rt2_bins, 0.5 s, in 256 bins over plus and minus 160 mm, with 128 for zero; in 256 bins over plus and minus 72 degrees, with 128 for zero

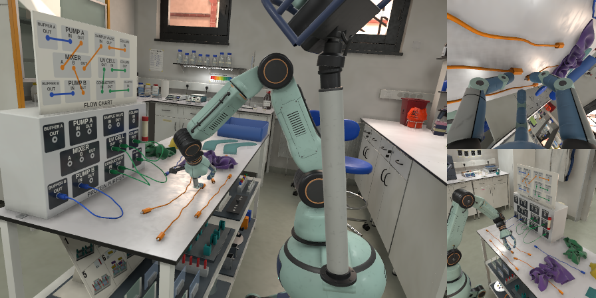R 375 -91 42, 0 -68 -73, 1 -73 68, 31, tips 0 -23 147, 21 13 146, -20 12 146. Base. Camera 10 928 455, 27 -93 -25, -95 -29 8

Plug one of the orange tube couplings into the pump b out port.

0 128 128 128 128 128 128 186 128 164 96 129 128 128 127 128 128 128 128 128
